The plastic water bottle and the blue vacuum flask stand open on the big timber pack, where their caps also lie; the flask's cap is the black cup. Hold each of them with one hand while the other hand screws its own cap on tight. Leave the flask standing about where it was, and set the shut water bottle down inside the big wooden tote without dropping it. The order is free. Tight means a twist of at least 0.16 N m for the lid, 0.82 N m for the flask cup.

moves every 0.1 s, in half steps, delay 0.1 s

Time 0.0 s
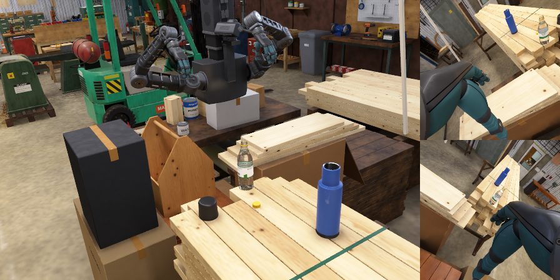C524 R455611726500600499551499414096t515488623i521606624m504606625r487607622e383625777 L560605736500600501449500586096t515512623i521394624m504394625r487393622e600592823

hold
R500496500 L500496500
R500486500e500486500 L500486500e500486500
R500472500e499474498 L500472500e500472500
R500460500e500460500 L500460500e500460500
R500452500e500450504 L500452500e497456499
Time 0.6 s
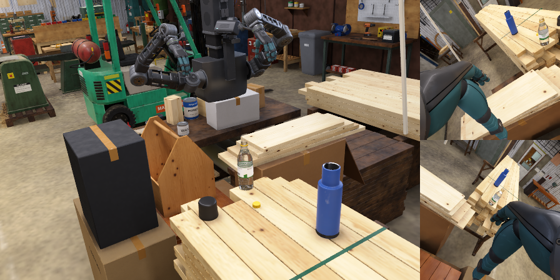C524 R455606726500600499551499414096t515488623i521606624m504606625r487607622e384619777 L560599736500600501449500586096t515512623i521394624m504394625r487393622e600587823

R500448500e501446506 L500448500e496454500
R500454500e501454502 L500454500e497458499
R500458500e500458500 L500460500e500460500
R500460500e500460500 L500460500e500460500
R500460500e500460500 L500460500e500460500
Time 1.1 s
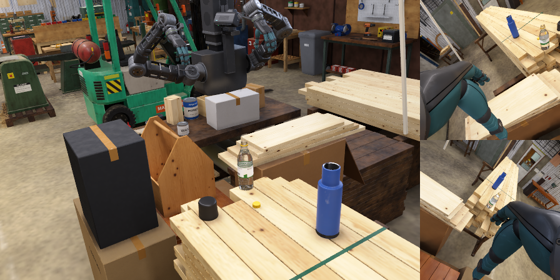C524 R455593726500600499551499414096t515488623i521606624m504606625r487607622e384606778 L560587736500600501449500586096t515512623i521394624m504394625r487393622e599575823

R500460500e500460500 L500460500e500460500
R500460500e500460500 L500460500e500460500
R500464500e499464498 L500462500e500460500
R500462500e500462500 L500462500e500460500
R500460500e500460500 L500462500e500460500
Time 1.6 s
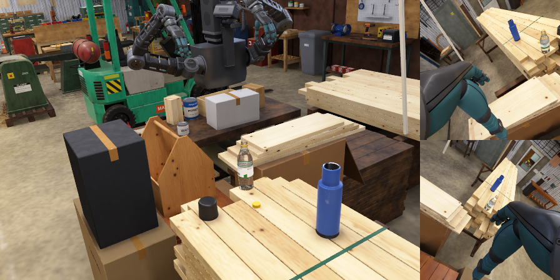C524 R455582726500600499551499414096t515488623i521606624m504606625r487607622e384595778 L560576736500600501449500586096t515512623i521394624m504394625r487393622e599564823

R500462500e499462498 L500462500e502460499
R500470500e498472492 L500470500e506462499
R500482500e498484492 L500482500e506474499
Le503490501
hold
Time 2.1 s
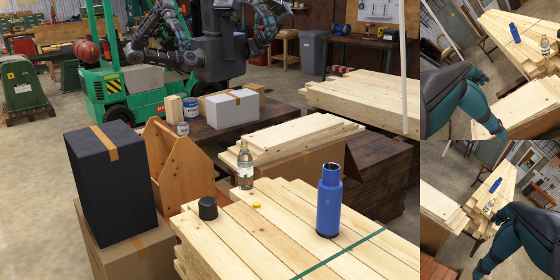C524 R455576726500600499551499414096t515488623i521606624m504606625r487607622e383589777 L560570736500600501449500586096t515512623i521394624m504394625r487393622e600557823

hold
hold
hold
L499500498
L500504493499500503500
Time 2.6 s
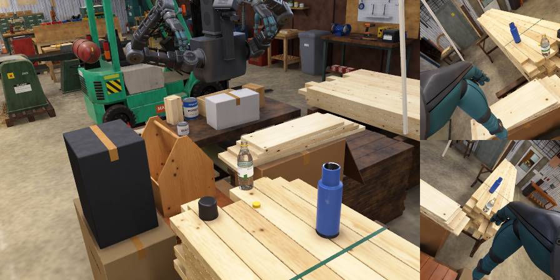C524 R455576726500600499551499414096t515488623i521606624m504606625r487607622e383589777 L560570736500600501449500586096t515512623i521394624m504394625r487393622e600557823

L502512480496502505500
L503522466493502508500
L504532454492502514500e517534477
L506540441489502518500e522546469
L509550431487502521500e525554467
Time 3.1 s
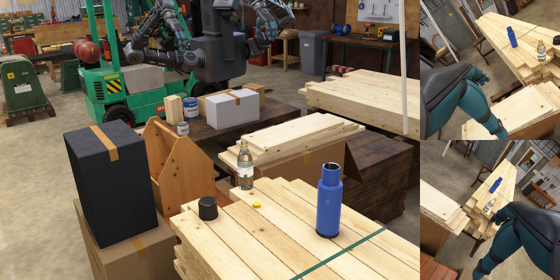C524 R455576726500600499551499414096t515488623i521606624m504606625r487607622e383589777 L560577725490599495451500587096t515512623i521394624m504394625r487393622e603564818

L507558424484502525500e527564466
L509568419483502526500e527572466
L510574418482500529500e528582468
L513582419481498532500e527588471
L512588421479498533500e525592476
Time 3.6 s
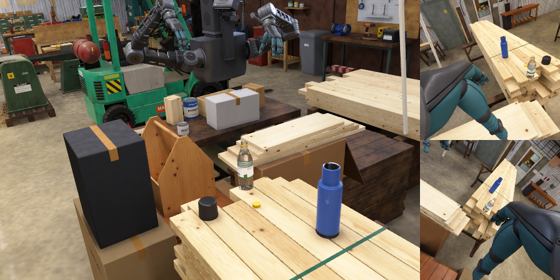C524 R455576726500600499551499414096t515488623i521606624m504606625r487607622e383589777 L562595703466592480451501587096t515512623i521394624m504394625r487393622e610584809

L513590426479498533500e523600480
L515592434481496532500e518604483
L517594442483494531500e513598490
L517594453484494528500e512596500
L518588462484494525500e506592503
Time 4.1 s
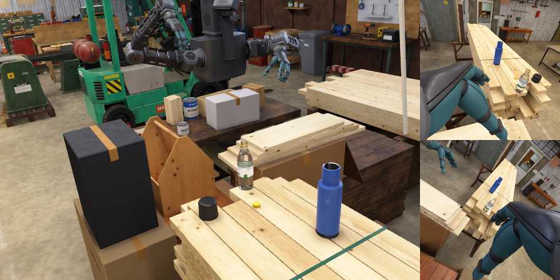C524 R455576726500600499551499414096t515488623i521606624m504606625r487607622e383589777 L565619686443574464448501585096t515512623i521394624m504394625r487393622e614610805

L515582470486494524500e505584509
L514576476487494521500e503570510
L512570484489494518500e502562511
L508554491492496514500e500552512
L508540493494496510500e498538508
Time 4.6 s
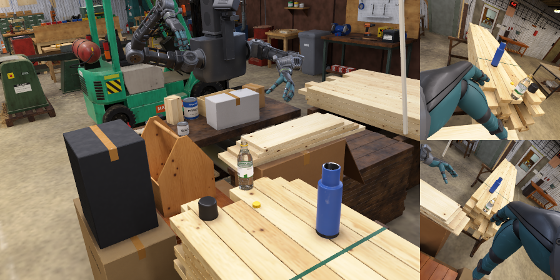C524 R455576726500600499551499414096t515488623i521606624m504606625r487607622e383589777 L568638680433558454444500583096t515512623i521394624m504394625r487393622e614628808

L505530497497498506500
L502514499
L502504499
hold
hold
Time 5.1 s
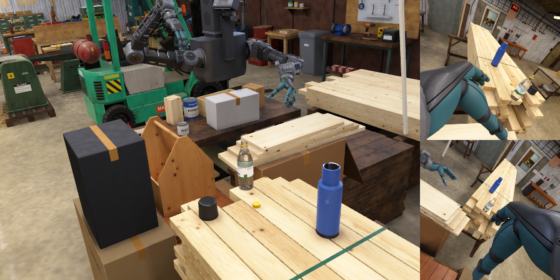C524 R455576726500600499551499414096t515488623i521606624m504606625r487607622e383589777 L569642679432556453443500582096t515512623i521394624m504394625r487393622e614631808

hold
Le490522499
Le478544499
Le470552496
Le466552497
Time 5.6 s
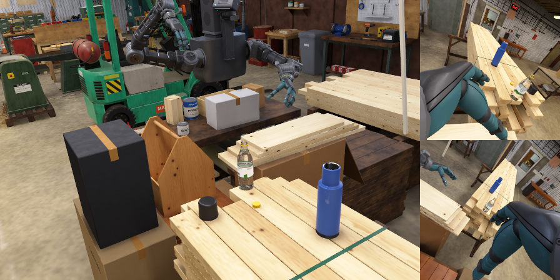C524 R455576726500600499551499414096t515488623i521606624m504606625r487607622e383589777 L568642679432556453443500582096t515512623i521394624m504394625r487393622e612636808

Le461550497
L500502500e458546494
Le453544495
L500502500500498500500e450542494
Le447536491
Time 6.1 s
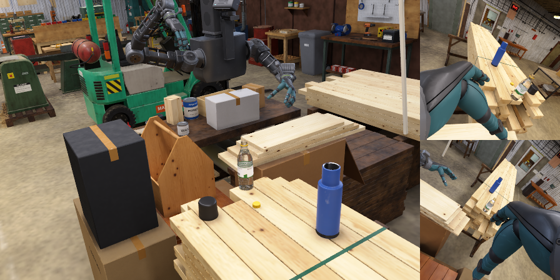C524 R455576726500600499551499414096t515488623i521606624m504606625r487607622e383589777 L568642679432556453443500582096t515512623i521394624m504394625r487393622e599651806

L500500500e442532492
Le440528493
L500502500e459516493
Le483506498
hold
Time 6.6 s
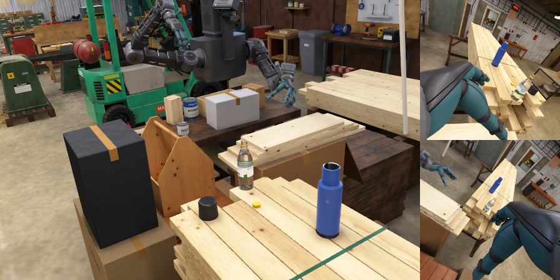C524 R455576726500600499551499414096t515488623i521606624m504606625r487607622e383589777 L568642679432556452443500582096t515512623i521394624m504394625r487393622e588656804

hold
L500500500
B503500499
B508500498
B514500497
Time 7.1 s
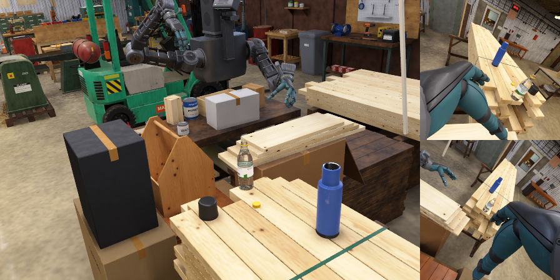C524 R455576725500600499551499414096t515488623i521606624m504606625r487607622e384589777 L568642679432556453443500582096t515512623i521394624m504394625r487393622e587656804

B521500495
B527500493
B533501492
B539501491
B544501490
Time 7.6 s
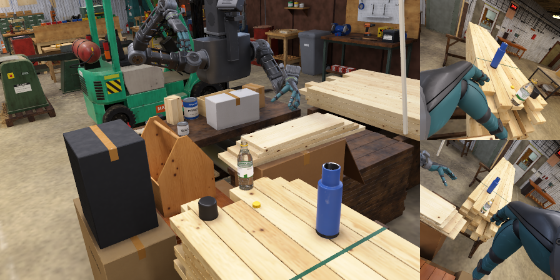C524 R460576713500600499548499412096t515488623i521606624m504606625r487607622e390589766 L572642663431556454445500583096t515512623i521394624m504394625r487393622e595656788

B549501488
B553502487
B558503486
B562504485
B565505484
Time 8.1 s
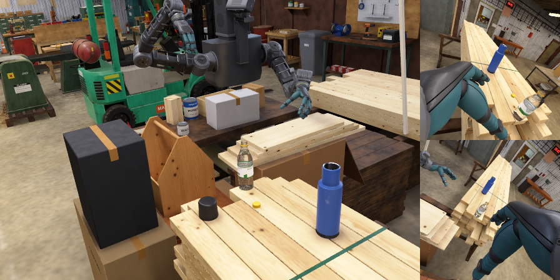C524 R468576693500600499544499410096t515488623i521606624m504606625r487607622e399589751 L578642638429556457449500586096t515512623i521394624m504394625r487393622e604656765

B567505484
B570506484
B572508483
B573509482
B573510482
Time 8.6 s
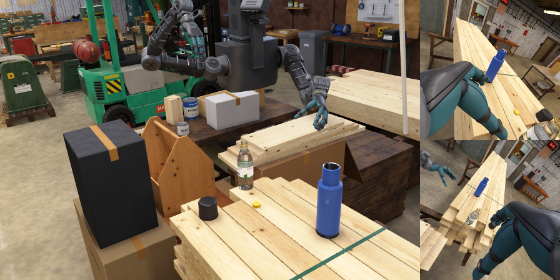C524 R482576661500600499538499408096t515488623i521606624m504606625r487607622e418589722 L587642599426556462455500589096t515512623i521394624m504394625r487393622e624656721

B573511482
B573511483
B572512483
B570513483
B567514483
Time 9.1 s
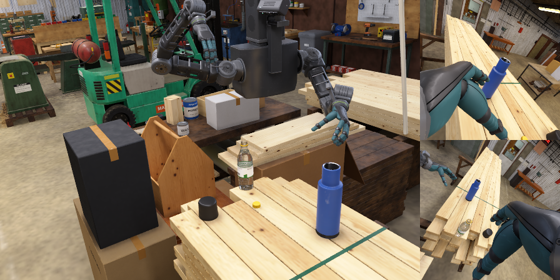C524 R495576632500600499532499405096t515488623i521606624m504606625r487607622e435589696 L596642563424556467461500592096t515512623i521394624m504394625r487393622e640656682

B564514484
B561514485
B558514486
B554513487
B549512488
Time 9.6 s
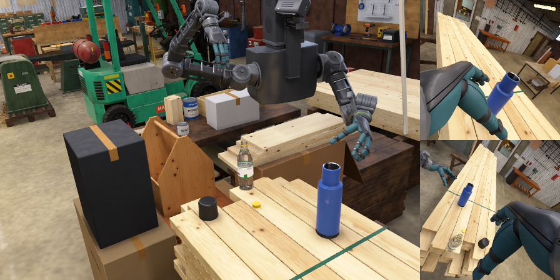C524 R506576607500600499527499404096t515488623i521606624m504606625r487607622e450589675 L603642533422556472466500594096t515512623i521394624m504394625r487393622e654656649

B544512489
B539512490
B534510491
B528508493
B522507494
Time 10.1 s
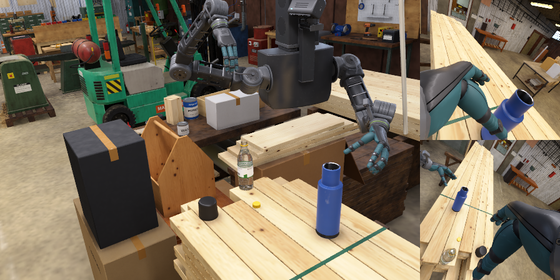C524 R513576592500600499523499403096t515488623i521606624m504606625r487607622e459589662 L607642514421556474469500595096t515512623i521394624m504394625r487393622e662656629

B515505496
B506502497
hold
hold
hold
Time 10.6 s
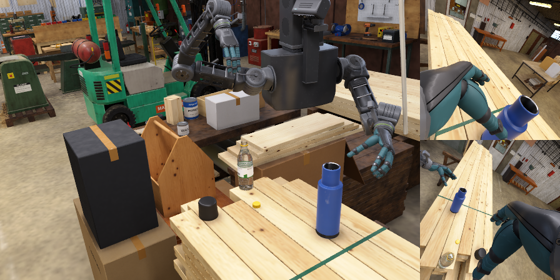C524 R514576590500600499522499402096t515488623i521606624m504606625r487607622e461589660 L608642511421556475470500595096t515512623i521394624m504394625r487393622e664656625

hold
hold
Rr500499500
Ri501500500m501500500r500482501
Ri502500500r501452490
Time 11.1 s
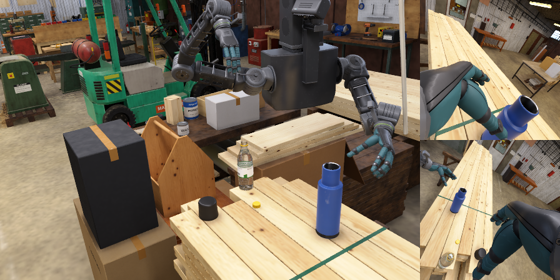C524 R514576590500600499522499403096t515488623i521606624m504606625r487601622e461589660 L608642511421556475470500595096t515512623i521394624m504394625r487393622e664656625

Ri502500500m502500500r502439461
Rr502459450
Rr502485463
Rr501498482
Rr500500493
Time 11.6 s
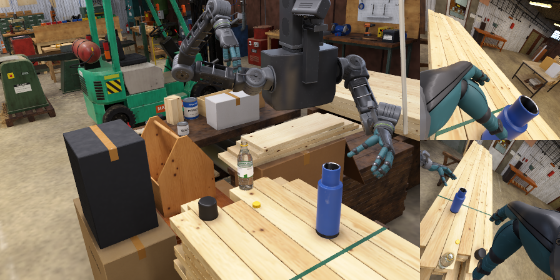C524 R514576590500600499522499403096t515488623i523606624m506606625r490540570e461589660 L608642511421556475470500595096t515512623i521394624m504394625r487393622e664656625

Rr500500496
R489510497 L497506502499500505500
R475520493500498500500i500498501e491536489 L495516503495498512500e508520514
R466532489500494500500t500505501i500496501m500497500r500500499e490544494 L491524505495496519500e514528520
R463540487500492500500t500502501i500499501m500498500e490534519 L490528506492496523500e516532523
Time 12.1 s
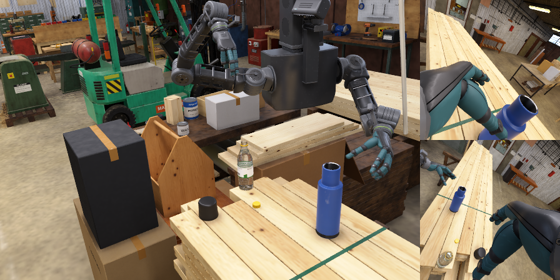C524 R511579589500600499523499403096t515488623i523604625m506606625r490540566e460593658 L607644511418550473469500595096t515512623i521394624m504394625r487393622e664658626

R459546484500492500500e496512553 L486532508491496524500e515532526
R450568473500486500500e499498579 L481542506490496527500e513532527
R441598458500478500500e502504572 L472552504490496531500e510530526
R447616448500474500500 L476550502493496525500e508520518
R462622441500472500500 L483532498495498512500e506506506
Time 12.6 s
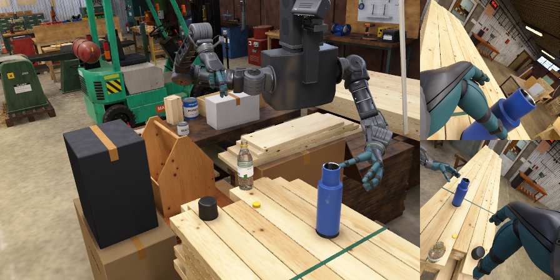C524 R498598581500600500537499407096t515490624i523602625m506604625r490540566e459598672 L601654513409527467466500594096t515512623i521394624m504394625r487393622e668667633

R471622438500470500500 L491514496
R473622437498468501500e497508479 L497506499
R473622437498466501500e496510465
R472622440501464502500e496516449
R474622439500460500500
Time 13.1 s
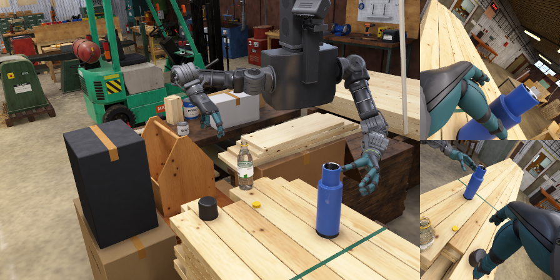C524 R489634562501600500566500425096t515490624i523602625m506604625r490540566e458602665 L600657513409524466465500594096t515512623i521394624m504394625r487393622e669667634

R474622439498456501500
R473624437498454501500
R472628435498452501500
R476618442498456501500
R480602454499464503500
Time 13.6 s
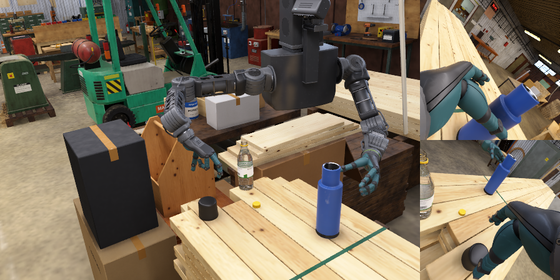C524 R483667546501600500591499458096t515490624i523602625m506604625r490540566e461613641 L600657512409524466465500594096t515512623i521394624m504394625r487393622e668667634

R487572469499476503500
R493546483498488501500
R496522493498496501500
R496508498
hold
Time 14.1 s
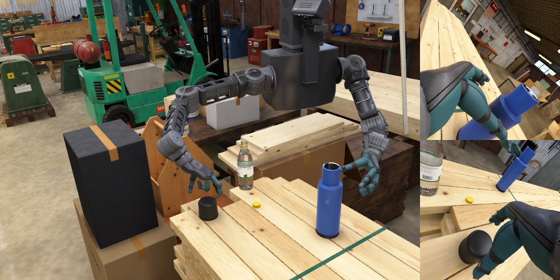C524 R481679541500600500595500469096t515490624i523602625m506604625r490540566e465618633 L600657513409524466465500594096t515512623i521394624m504394625r487393622e668667634

hold
R504508500t500503501i501500500m500498500 L492506498
R506522499t500506501i501497500m500495500 L481516495
R507540500i500497500m500495500 L463528491e489488488
R507550500i500499499m500495500 L452538488e489480481
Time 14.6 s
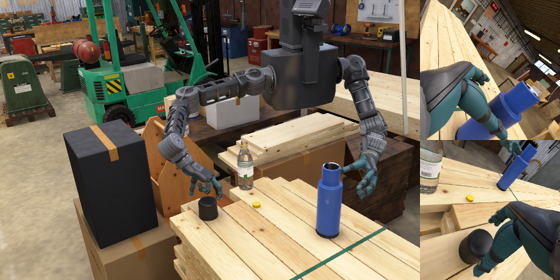C524 R481683541500600500595500469088t515495625i524597627m506600625r490540566e465619632 L596660511409524466465500594096t515512623i521394624m504394625r487393622e667666632

R504550500i500503498 L448540486e484474477
R502540499t500504500i500504498m500495500 L447540484501500502500e477472476
R499526498i500509498m500495500 L449534483e470470476
R500516500t500504500m500495500 L453530483e465468476
Rt500503500m500495500 L460522486e467468479
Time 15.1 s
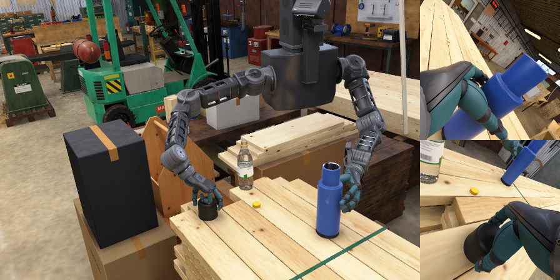C524 R482692541500600500595500469082t515500625i523599627m506594625r490540566e466621630 L583669508409523466465500594096t515512623i521394624m504394625r487393622e662660627

Rt500503500m500495500 L468516488t500496501i500505501m500505500r500505500e471470482
Rt500503500m500495500 L477510492e479478487
Rt500503499m500495500 L487506494t500496501i500507501m500505500r500505500
Rm500495500 Lt500494500i500501500m500505500r500505500
Rt500505501i500499501m500497500 Lt500494500m500505500r500505500
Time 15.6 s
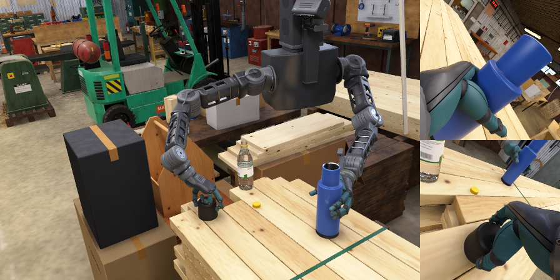C524 R482693541500600500595500469077t515503624i523602626m506587625r490540566e466621630 L577672505409523466465500594090t515506624i521401625m504400625r488400622e655653623

Rt500520500i500492502m500492499r500500498 Lt500495500m500505500r500505500
R500498500t501533497i500485503m500486497r500500497 L500500500t500495500m500505500r500505500
R500490500t501533496i499486503m500482497r500500497 Lt500494500m500505500r500505500
R502476499t501532494i499488501m500476495r500500497 Lt500495500m500505500r500505500
R503452498r500500497 Lt500495500m500505500r500505500
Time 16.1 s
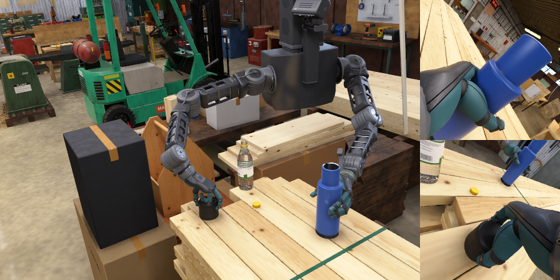C524 R482691541500600500595500469067t516508625i523592628m506588625r490540562e466621631 L577672505409523466465500594078t515497624i521400625m504409625r488408622e655653623

R510428497500498500500r500500497 Lt500495500m500505500r500505500
R522408494t500533494i500493500r500501497 Lt500495500m500505500r500505500
R536398491500498500500 Lt500495500m500505500r500505500
R549396488502496499500 Lt500496500m500505500r500505500
R558398485502494499500r500501498 Lt500496500m500505500r500499500
